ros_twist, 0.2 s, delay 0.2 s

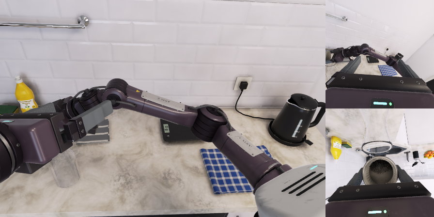R 784 14 306, 68 57 -46, -65 76 -1, 88. L 436 51 592, 31 -91 -27, -87 -39 32, 110. Camera 146 181 843, 49 -60 -64, -74 -67 5

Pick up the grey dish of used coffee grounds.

right_twist: {linear: {x: -0.012, y: -0.007, z: -0.002}, angular: {x: 0.27, y: -0.26, z: -0.01}}
right_gripper: {position: 0.066}
left_twist: {linear: {x: 0.000, y: 0.004, z: 0.000}, angular: {x: 0.00, y: 0.00, z: 0.00}}
left_gripper: {position: 0.110}
